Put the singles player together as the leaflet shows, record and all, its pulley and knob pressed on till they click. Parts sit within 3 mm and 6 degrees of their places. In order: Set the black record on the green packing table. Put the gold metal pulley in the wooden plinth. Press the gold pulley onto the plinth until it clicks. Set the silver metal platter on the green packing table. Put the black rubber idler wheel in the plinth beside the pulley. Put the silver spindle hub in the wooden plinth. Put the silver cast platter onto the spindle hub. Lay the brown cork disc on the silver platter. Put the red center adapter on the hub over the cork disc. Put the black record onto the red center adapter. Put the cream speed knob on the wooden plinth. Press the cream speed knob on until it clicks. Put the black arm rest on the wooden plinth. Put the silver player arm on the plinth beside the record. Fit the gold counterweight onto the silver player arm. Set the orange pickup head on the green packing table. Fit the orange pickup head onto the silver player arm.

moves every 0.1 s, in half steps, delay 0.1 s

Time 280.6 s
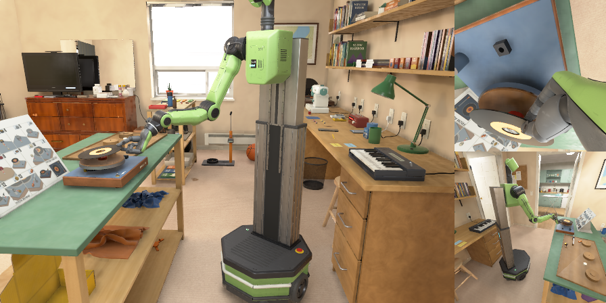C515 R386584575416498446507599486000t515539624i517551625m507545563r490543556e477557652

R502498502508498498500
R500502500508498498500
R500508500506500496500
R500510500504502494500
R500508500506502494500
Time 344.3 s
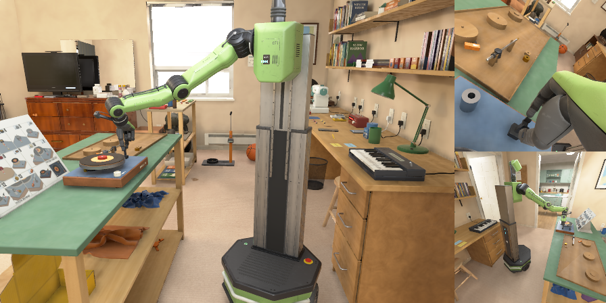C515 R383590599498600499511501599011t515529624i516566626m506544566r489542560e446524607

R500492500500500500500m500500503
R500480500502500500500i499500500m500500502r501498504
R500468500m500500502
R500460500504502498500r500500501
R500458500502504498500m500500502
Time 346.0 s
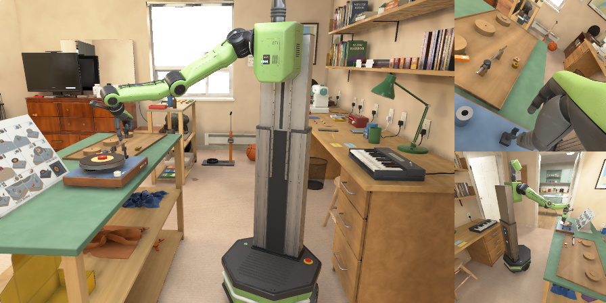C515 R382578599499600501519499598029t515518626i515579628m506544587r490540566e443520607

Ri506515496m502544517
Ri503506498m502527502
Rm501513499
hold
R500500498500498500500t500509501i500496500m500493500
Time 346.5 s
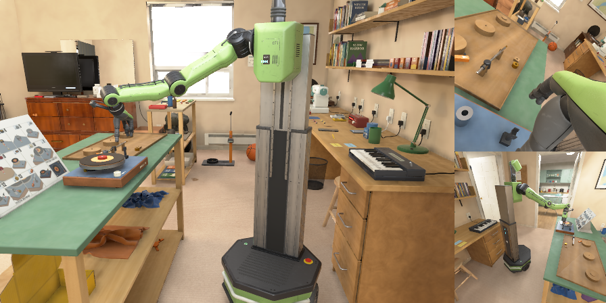C515 R382578599499600501519499598096t515488623i523603625m506603625r490540566e443520607

R498500494498492498500t500516501i500489500m500488500
R495502486496482496500t500515501m500488500
R491502478492470496500t500512500m500488500
R487502473492460494500t500512500i501493499m500488500
R486500467492452494500t500513500i500489500m500488500
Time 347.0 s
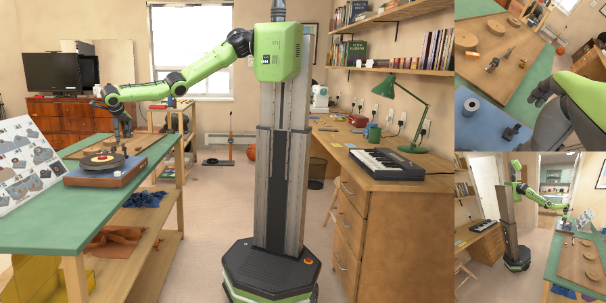C515 R381579597501600498507502600072t515505625i523592625m506592625r490540566e444522607

R486498463492448494500t500512500i500488500m500488500
R486496461492446494500t500510500i500488500m500488500
R488496461494444494500t500498500i500499500m500499500
R492496460496444496500t500503499i500497499m500498499r500500499
R492494460498444496500t500502500i500496500m500497500r500500501
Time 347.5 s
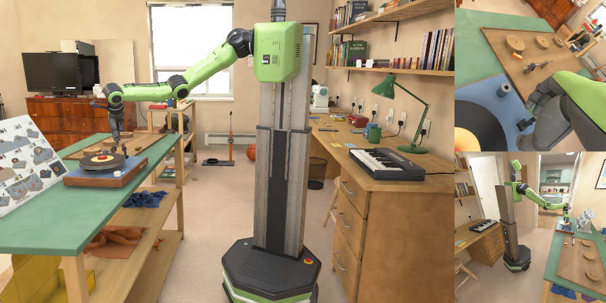C515 R378578587509599494461509592041t515520625i524577625m506574625r490540566e445525609

R494492462500444498500i500495500
R494490462502442498500t500502500i500496500r500500501
R498490462504442500500t500503500i500499500
R498488462504444502500t500507499i500497500m500497499r500500498
R500488464506444502500t500502500i500499500m500499500r500500499
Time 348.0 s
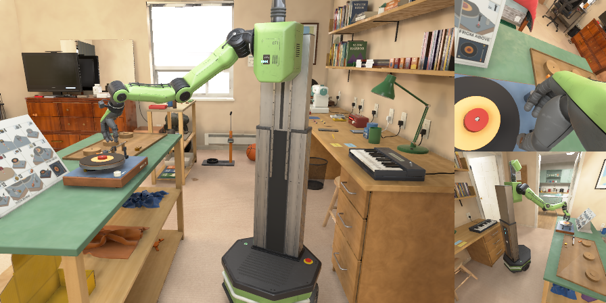C515 R377576578513599501421510561035t515522624i524573625m506571625r490540567e447528611

R502488466508446502500t500498500i500499500m500501500
R504486464508446504500r500500501
R504486466508448506500
R504486470510454505500
R505486474508460506500
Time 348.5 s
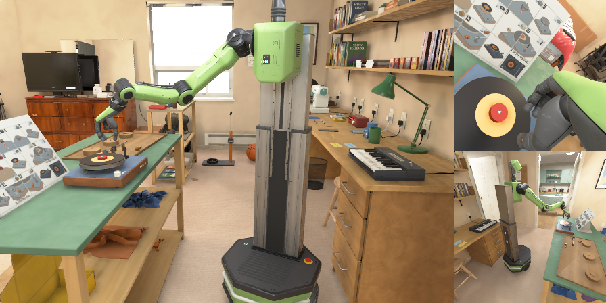C515 R377572570507599513401504517034t515522624i524571625m506572625r490540566e449531613

R505490480508468506500
R505492484506474506500
R503494488504482504500
R502496492502488502500
R502498496
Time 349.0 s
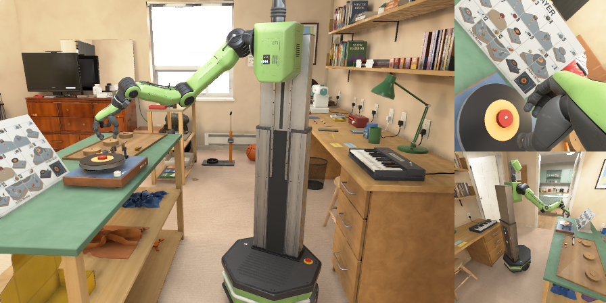C515 R378570565497598521401499489035t515522624i524571625m506572625r490540566e451533615

R500498498500498500500
hold
R500500500
hold
hold
R502500500
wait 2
R500500502
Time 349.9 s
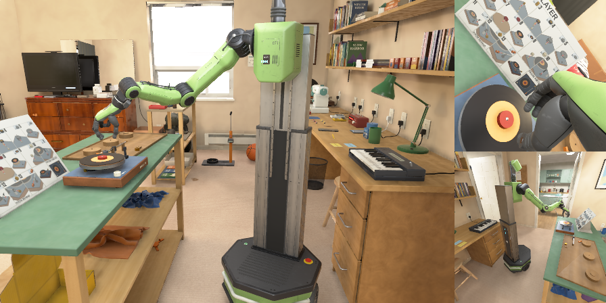C515 R378570564496598521401499486035t515522624i524571625m506572625r490540566e451533615

B502500497
B506500486
B512500471
R498502500 B518499456
R496502500500500500500 B523499444
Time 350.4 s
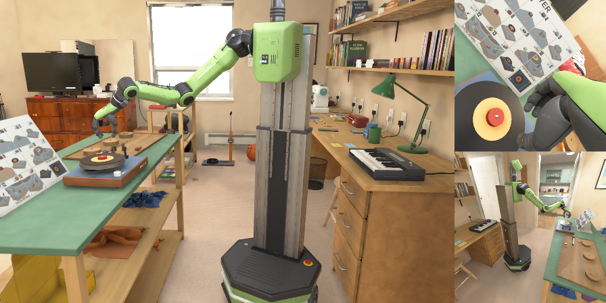C515 R374569572497598521400499492035t515522624i524571625m506572625r490540566e450533617

R498502502 B527498435
B530498428
R500500502 B532498424
B532498424
B531498426
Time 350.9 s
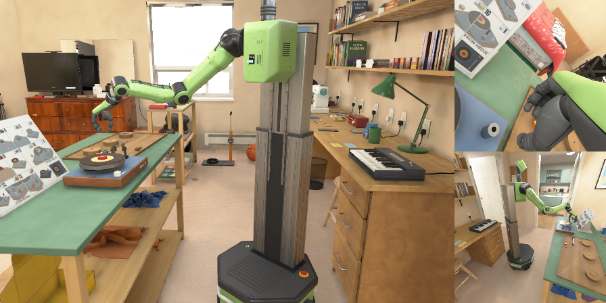C515 R359570607502598522401499517035t515522624i524571625m506572625r490540566e444533632

B529498431
B526498439
B521499450
R502498498 B515499464
R502498498 B509499478
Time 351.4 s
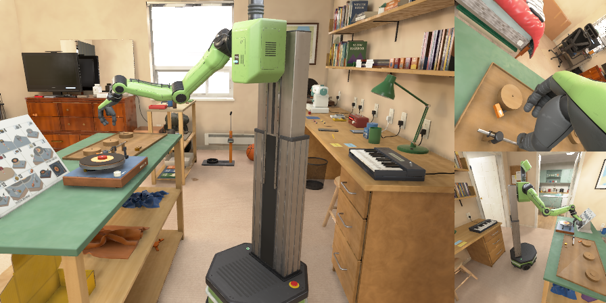C515 R353570641507598521408499538035t515522624i524571625m506572625r490540566e442533647

R502498498
R502498498
hold
hold
hold
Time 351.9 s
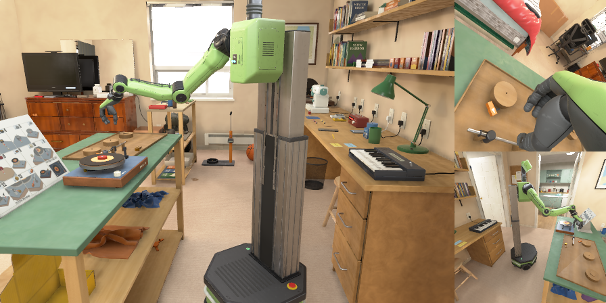C515 R353570644508598520408499540035t515522624i524571625m506572625r490540566e442533649

R496514502500498498500
R492528502500496494500
R488544503499494490500
R486556505499492486500
R490564503499492486500
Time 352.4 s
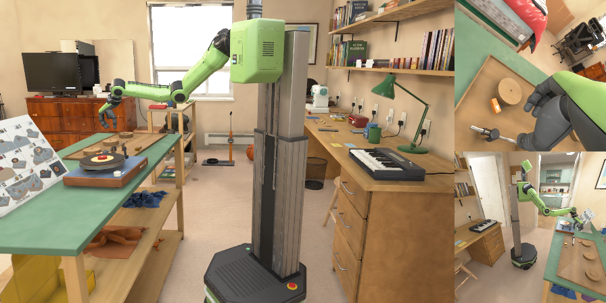C515 R352576645512597520407504537035t515522624i524571625m506572625r490540566e440533646

R494560500499490486500
R498550498499492490500
R502542496500492492500
R502530496500494494500
R502520498500496496500
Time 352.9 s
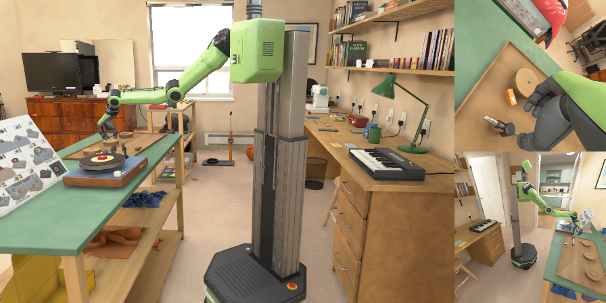C515 R351590645521595521406514530035t515522624i524571625m506572625r490540566e437531640

hold
hold
R500500500
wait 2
R502512500
R504526502498500500500
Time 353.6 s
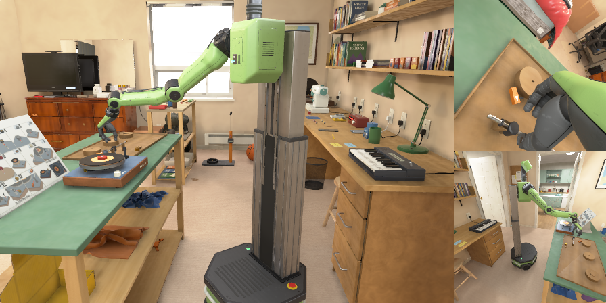C515 R351592644522595521406515529035t515522624i524571625m506572625r490540566e436530638

R506534502
R504532502498502502500
R504528502498502502500
R504526502
R504520502498500500500
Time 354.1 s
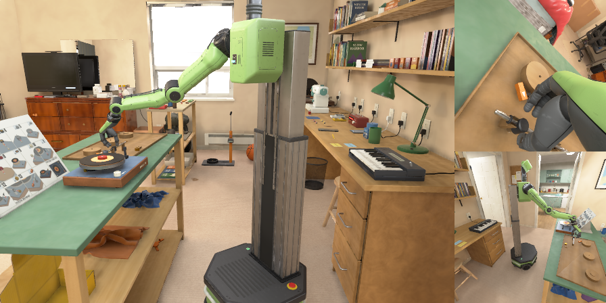C515 R352599645522596519406515530035t515522624i524571625m506572625r490540566e436531637

R502516502
hold
hold
hold
Rt500505500i500496500m500495500
hold
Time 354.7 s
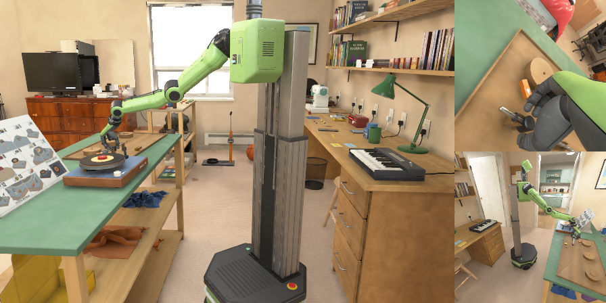C515 R353603645522596518406516529035t515522624i524571625m506572625r490540566e436531636

Ri500496500m500495500
Rt500504500i500496500m500495500
Rt500504500i500496500m500495500
Ri500496500m500495500
Rt500499500i500496500m500495500
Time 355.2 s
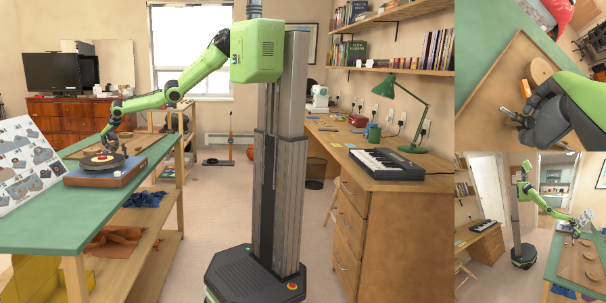C515 R353603645522596518406516529021t515528624i524565625m506564625r490540566e436531636

Ri500496500m500495500
Ri500495500m500495500
Ri500495500m500501500
Ri500495500
Rt500508498i499498499m500496498r500500499
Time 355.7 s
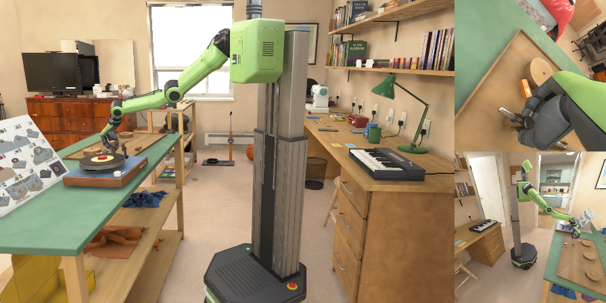C515 R352603645522596518406516529018t515527624i524560626m506559626r490540566e436531636

Rt501519495i498493497m500490496r500500497
Rt502520494i498492496m500489496
Rt502520494i498490496r500500497
Rt502521493m499490495r500500497
Rt502522493i498490496m499489495r500500497
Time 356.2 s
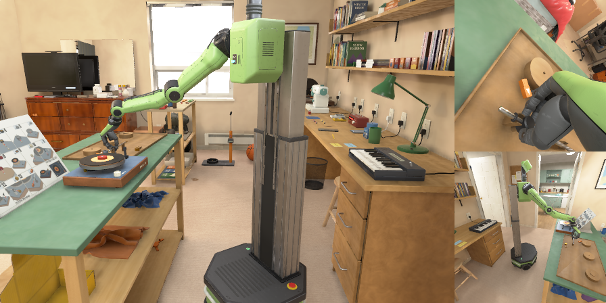C515 R353603645522596518406516529014t515529624i523559625m506558625r490540563e436531636

Ri499489496r500500497
Rt502523492r500500497
R500494500
R500482500502500500500t502524491m500488494r500501497
R498470498504500500500t502524491i497488495
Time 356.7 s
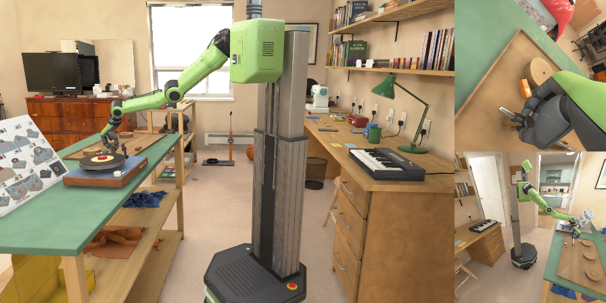C515 R353603645522596518406516530014t515530624i525559625m506558625r490540559e436531637

R498462498504500500500
R498450498504500498500t503526491i497487495m498487494r499501499
R500438498506502498500t503529489i497486495m498485493r499502499
R498428498504504498500t503529488i497486494
R500428500504508500500
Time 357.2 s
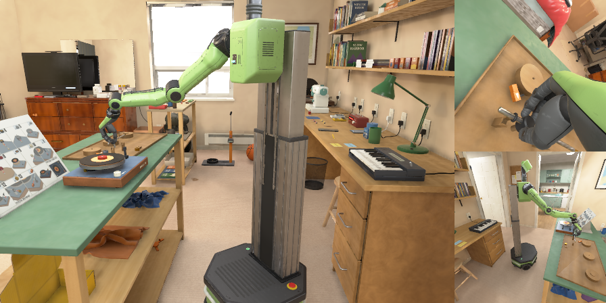C515 R352591645522595522406515530013t515530624i525559625m506558625r490542556e437531639

R498430500502508500500
R502444500502508500500
R502456500
R502468500500504498500
R500480500500504498500
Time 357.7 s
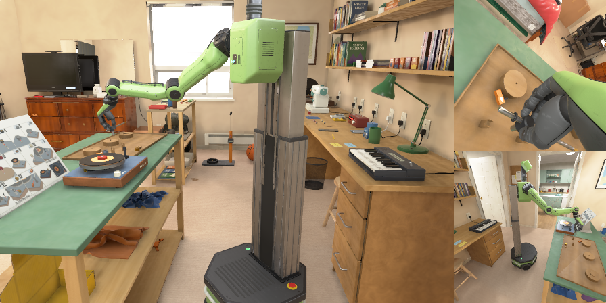C515 R352576645523595522408514536013t515531624i525559625m507558625r489543556e436529642

R500490500
hold
hold
hold
R502502504500506500500
R505502510498512500500
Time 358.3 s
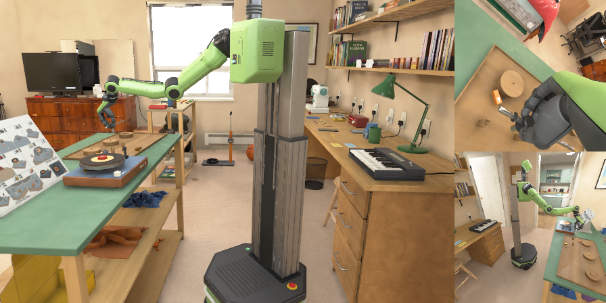C515 R352573645525594522409515538013t515531624i525559625m507558625r489543556e435528642

R507502514496520500500
R507502518496526498500
R509504522494532498500
R511504523494534498500
R513504525496536498500t504528489i496485494m499485492
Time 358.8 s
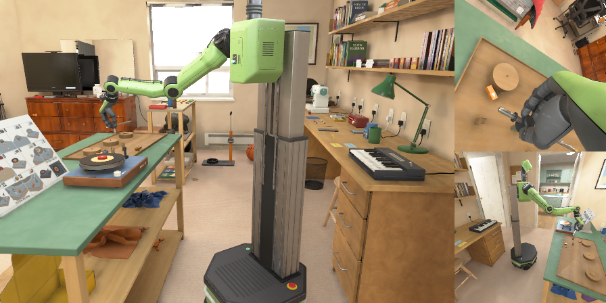C515 R354574649529595513418518554013t515531624i525559625m507558625r489543556e434526642

R513502527496538500500
R515500527498538500500
R515500525498538500500
R515502525498538498500
R515502523498538498500
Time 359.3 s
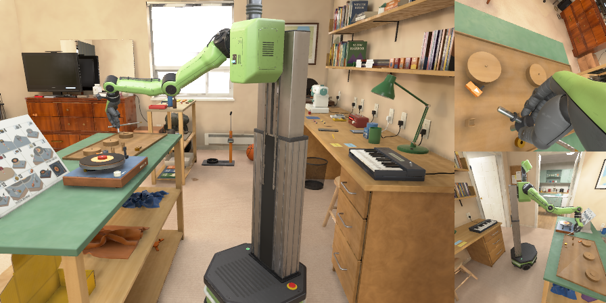C515 R357575655531595499440520577013t516530624i524559625m508558625r489543556e432523643

R517500523500538498500
R517500525502538500500
R519498525502538500500
R519498523502536498500
R519498521502536498500
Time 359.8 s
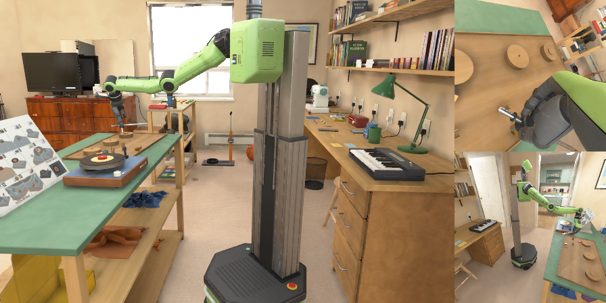C515 R361575661529595488470521593013t516530624i524559625m508558625r489543556e430519644

R519498521504538500500
R521496521504538500500
R523496523506538498500
R525496523506536498500
R523496521506536498500m497484491
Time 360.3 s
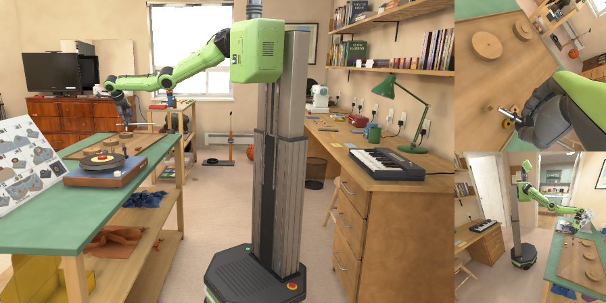C515 R366575666525595481503518598013t516530624i524559625m508558625r489543556e428516645

R523496519506538498500
R525496519508538498500
R527496519508536496500m500486493
R527494519510536495500t502525491i497486495m501489494
R527492517510536495500t501519494i498489496m501492496
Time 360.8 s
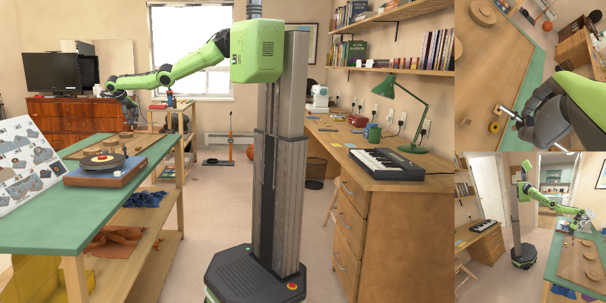C515 R372574671520596479536512593012t517530624i524559625m504556624r489543556e426512646

R527492515510534495500
R525494513510530495500
R523494511508526496500t500520493
R518494509508522496500
R516494507506518496500
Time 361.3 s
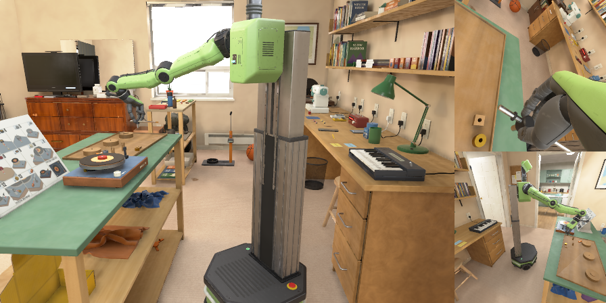C515 R378573675518597482561504579013t517530624i524559625m505556625r489543556e425509647

R512496505504512498500
R508498504502508498500
hold
R502498500502502500500
hold
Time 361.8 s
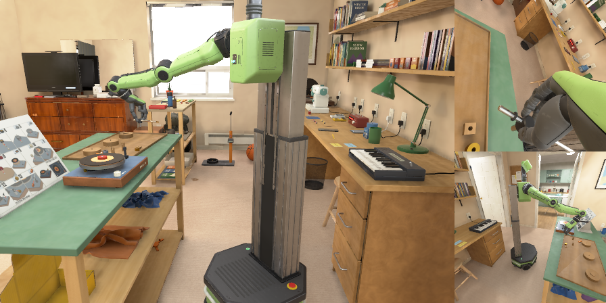C515 R381572677518597483569500572013t516530624i524559625m505557625r489543556e425508648

R500500500500500500500
hold
hold
B500500501
B500500506
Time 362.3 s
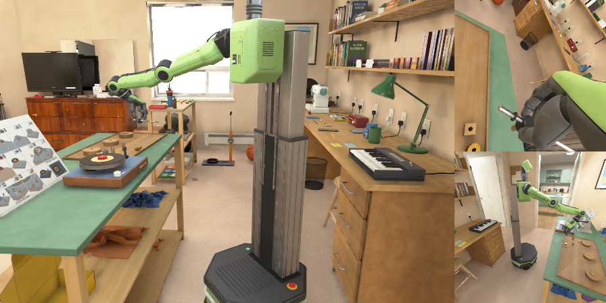C515 R381572677517597484569500572013t516530624i524559625m505557625r489543556e425508648

B500500517
Rt499520494 B500500531
R500498494 B500500543
B500500553
R500500494 B500500562
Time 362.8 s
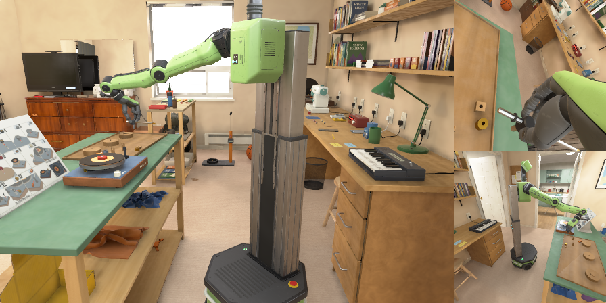C515 R374572661519597485562500578013t515530624i524559625m505557625r489543556e421508639

Rt502522493m500490495 B500500569
B500500575
R500498498t502523492i497489496m500489495 B501500579
Ri497488495 B501500581
Rt502524491m500489494 B501500582
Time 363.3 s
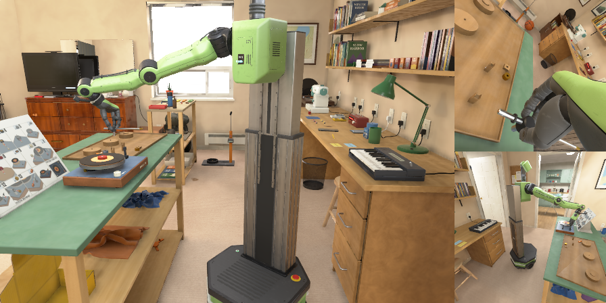C515 R363572616522597491540500592013t514530624i524559625m505557625r489543556e415508609

Rt503524491m500488494 B501500579
Rt503525491i498487495 B501500574
B501500568
Rt503526490 B501500559
Rm500487494 B501500549
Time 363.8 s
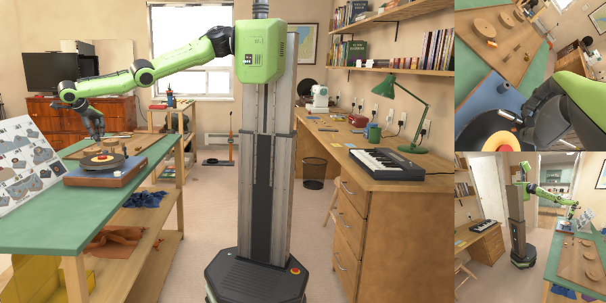C515 R364572569524597497514500599013t514530624i525558625m505557625r489543556e416508574

R500500502t503527489i496486494m500487493 B501500538
R498500504 B501500527
Rt503528489m499486493 B501499514
R498498504i497485494 B504499504
B512499500
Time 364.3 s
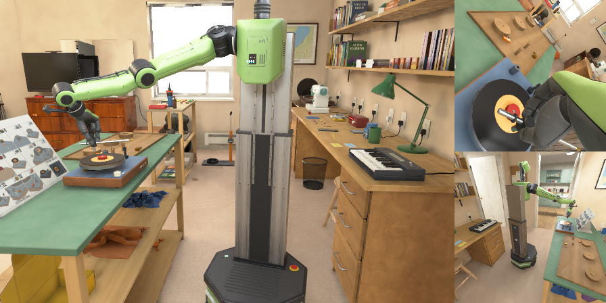C515 R368572551524597500503500600013t514530624i523559625m505557625r489543556e420508559

B524499501
B537500506
B547500510
B556501509
B562501508
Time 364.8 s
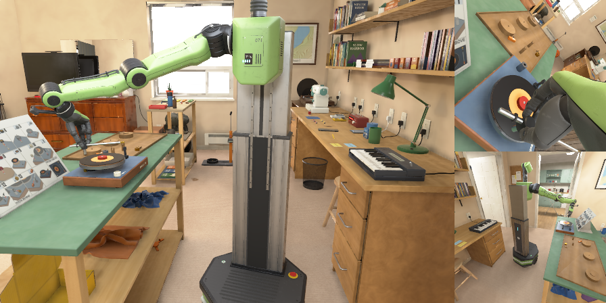C515 R362572538524597499505500600013t514530624i522559625m504557625r489543556e415508548

B566502508
B568502506
B568502505
B565502503
B560502502
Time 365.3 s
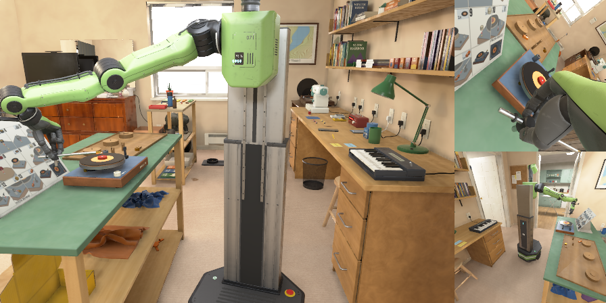C515 R352572503524597500504500600013t514530624i522559625m504557625r489543556e405508514

B553502500
B543501499
B532501498
B520501498
B508501497
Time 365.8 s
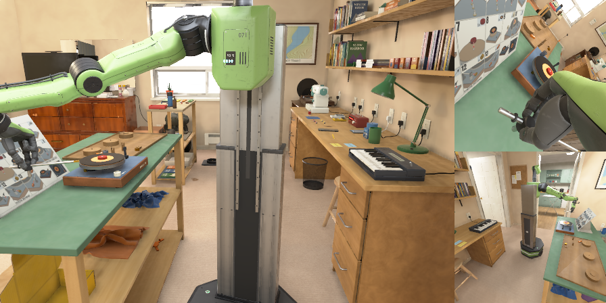C515 R346572479524597500503499600013t514530624i522559625m504557625r489543556e398508489

B501501491
B499501480
R500500504 B500501467
R498502502 B500501454
B500501444
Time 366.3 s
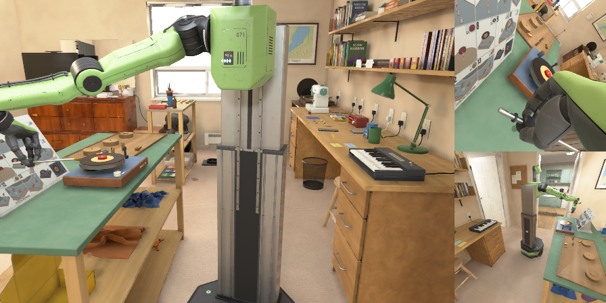C515 R343572491524597498510499600013t514530624i522559625m504557625r489543556e396508493

B500501435
R500498504 B500501428
B500501423
R500498502500502500500 B500501420
B500501420
